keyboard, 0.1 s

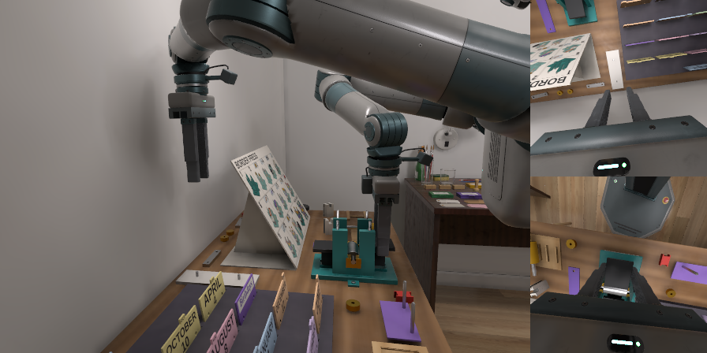R 254 293 729, 2 100 8, -21 8 -97, 57. L -145 115 704, 0 100 0, -21 0 -98, 37. Camera 363, -1 17 98, 100 3 0

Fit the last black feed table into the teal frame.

R> f2 w1 i1 x10
